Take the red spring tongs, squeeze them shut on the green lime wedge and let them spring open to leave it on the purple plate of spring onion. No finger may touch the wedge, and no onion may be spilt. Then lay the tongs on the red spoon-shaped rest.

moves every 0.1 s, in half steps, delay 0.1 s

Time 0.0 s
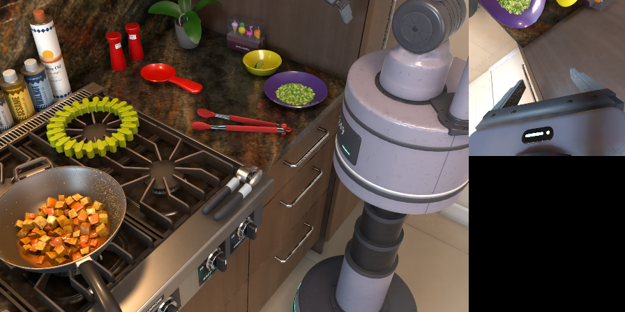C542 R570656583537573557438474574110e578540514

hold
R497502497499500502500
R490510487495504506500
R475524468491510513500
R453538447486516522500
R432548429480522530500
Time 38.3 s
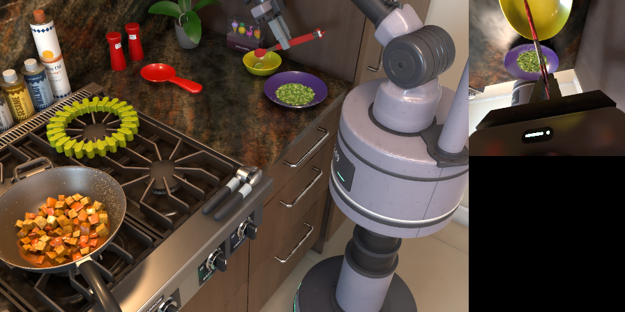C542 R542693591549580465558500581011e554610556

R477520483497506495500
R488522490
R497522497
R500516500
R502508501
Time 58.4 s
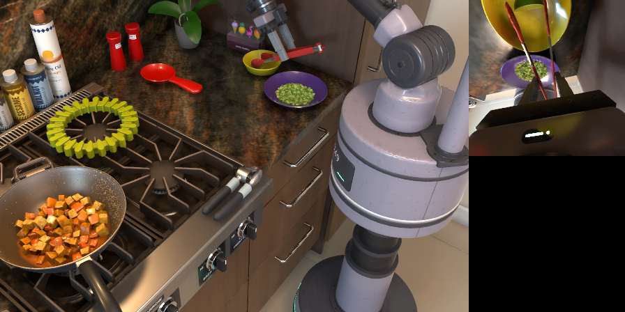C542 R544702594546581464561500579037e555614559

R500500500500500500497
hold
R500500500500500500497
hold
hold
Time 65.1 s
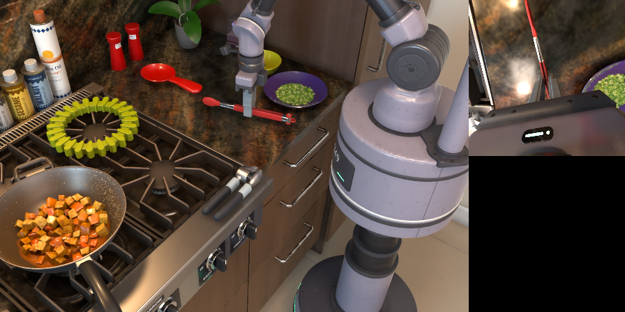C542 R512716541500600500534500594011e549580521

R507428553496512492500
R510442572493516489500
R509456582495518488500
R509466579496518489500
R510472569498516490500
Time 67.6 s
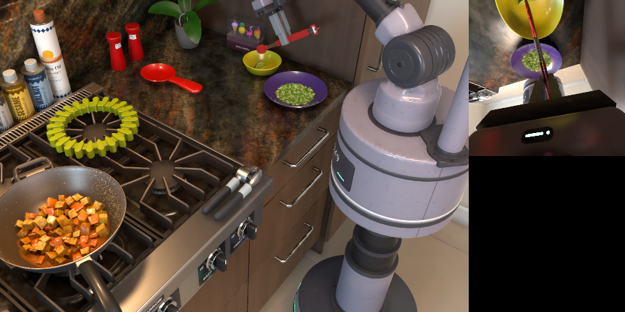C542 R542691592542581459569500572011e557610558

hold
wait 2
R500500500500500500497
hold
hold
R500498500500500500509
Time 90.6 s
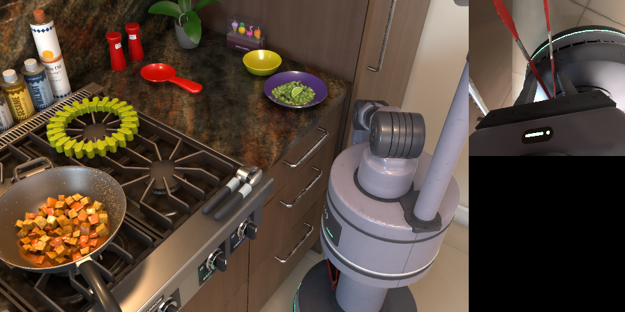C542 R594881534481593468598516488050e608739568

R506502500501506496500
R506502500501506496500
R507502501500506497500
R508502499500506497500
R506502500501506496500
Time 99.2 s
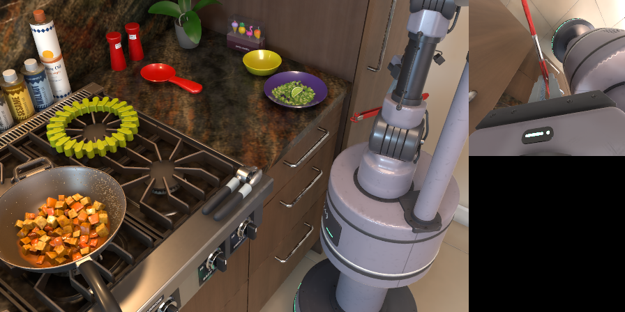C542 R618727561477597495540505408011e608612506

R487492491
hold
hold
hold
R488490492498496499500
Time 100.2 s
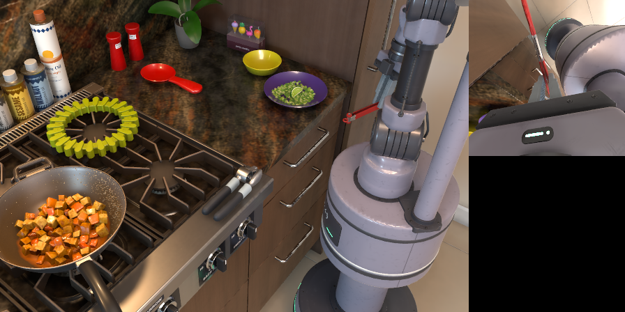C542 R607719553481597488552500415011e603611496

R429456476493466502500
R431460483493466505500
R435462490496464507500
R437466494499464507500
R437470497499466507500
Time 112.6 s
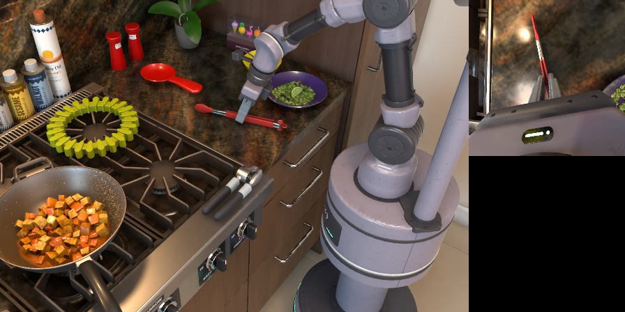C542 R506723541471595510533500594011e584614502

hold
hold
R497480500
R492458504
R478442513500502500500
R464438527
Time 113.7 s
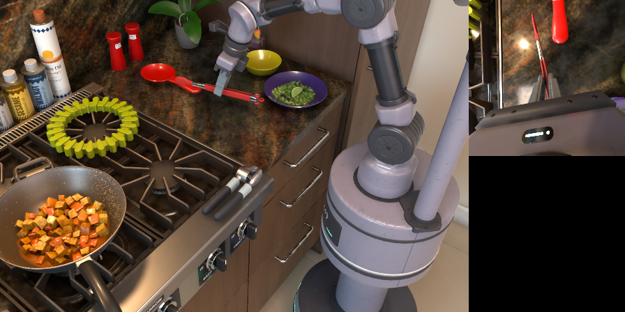C542 R488709557472595512539500592011e574617509

R425500576502508504500
R425500576503508505500
R424500574503510505500
R425500573503510505500
R426504571503508505500
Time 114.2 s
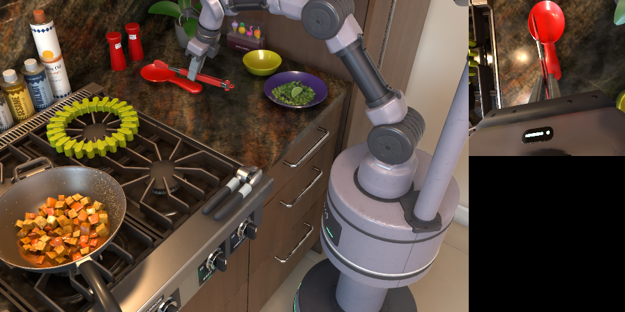C542 R468709577471595515547500588011e556631522

R435516561503506505500
R447526547
R461530530
R476528516
R486516507
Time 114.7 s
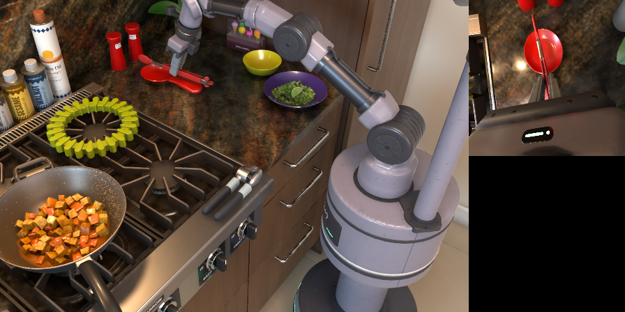C542 R454715589470594517550500587011e541652533

hold
hold
R500500500
hold
hold
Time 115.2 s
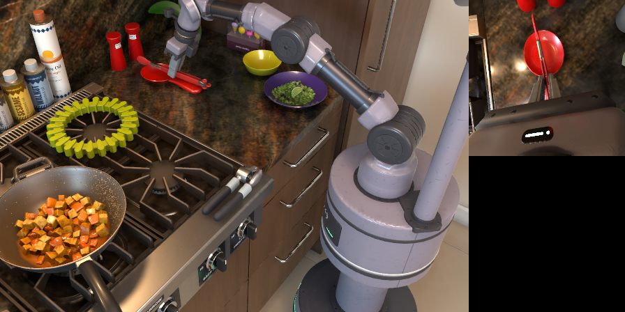C542 R453716590469594517550500587011e540655534

hold
hold
hold
hold
hold
hold
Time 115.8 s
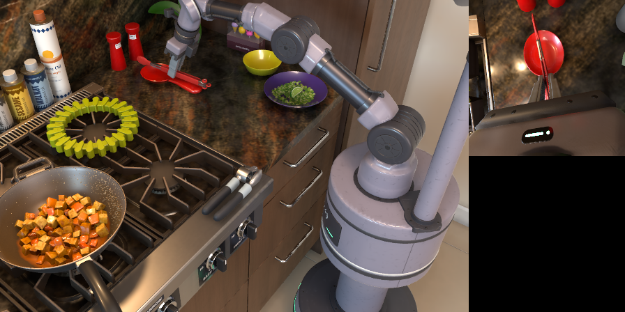C542 R453716590469594517550500587011e540655534

hold
R500506500
R498514499
R498510499
hold
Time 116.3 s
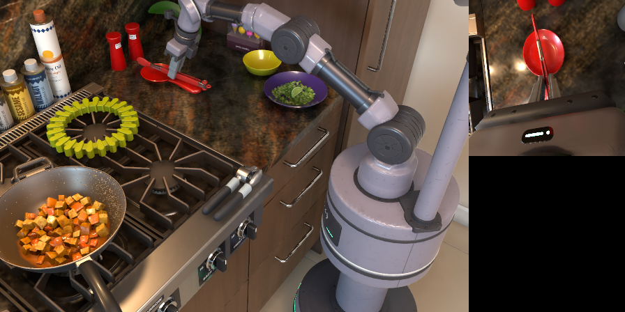C542 R452718589469594517550500587011e540655534

hold
hold
hold
hold
hold
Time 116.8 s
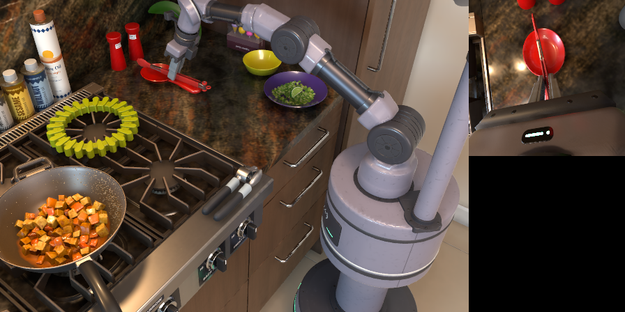C542 R452718589469594517550500587011e540655534

R500500500500502500540
R500500500500502500540
R500500500500500500540
R500500500500500500540
R500498500500500500540
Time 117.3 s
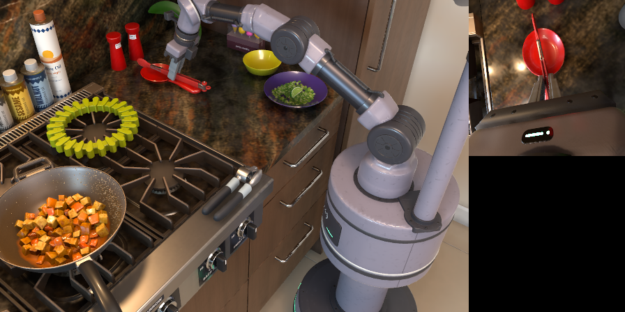C542 R452718589470594517550500586023e540655534

R501498498500500500525
hold
hold
hold
hold
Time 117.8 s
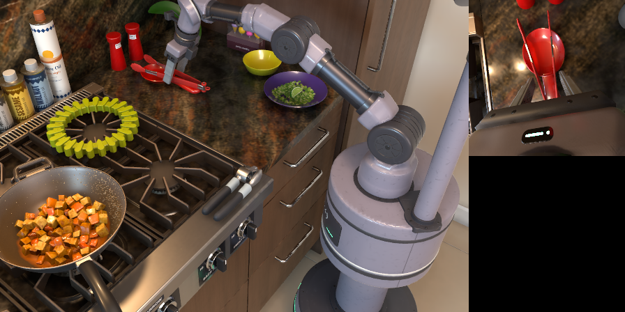C542 R452718589470594517550500586060e540654534

R501490498
R504470498
R514450493
R526438485
R542434475
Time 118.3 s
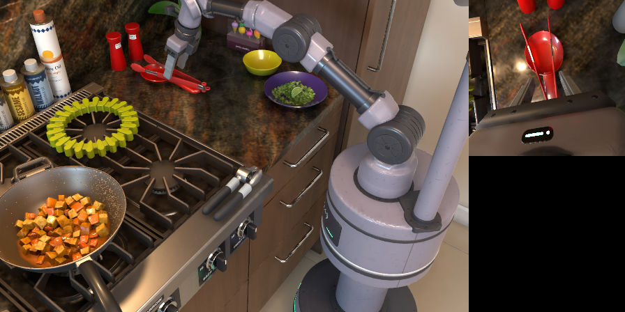C542 R455710588469594517550500586060e543649532

R558434465
R566436462
R564442462
R552454470
R538466477
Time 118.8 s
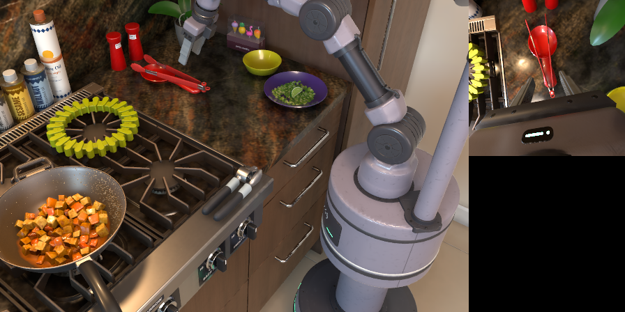C542 R468694580469593518550500586060e556631523

R524480487
R510492495
hold
hold
hold
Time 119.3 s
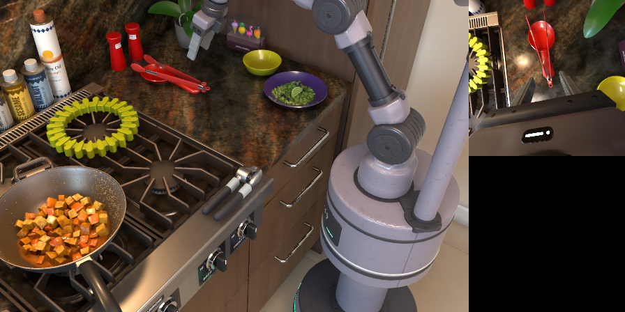C542 R474689577470594517550500586060e561627520

hold
R500500500
hold
hold
hold
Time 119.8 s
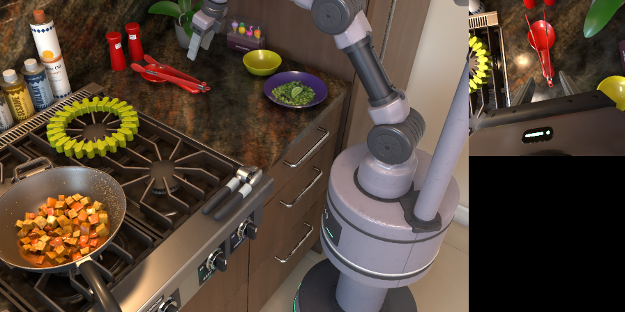C542 R474689577470594517550500586060e561627520

hold
hold
hold
hold
hold
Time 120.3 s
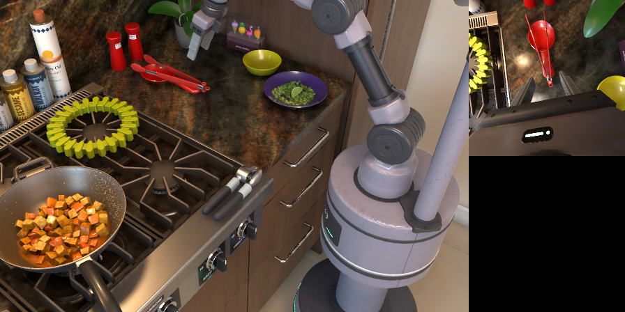C542 R474689577470594517550500586060e561627520

done
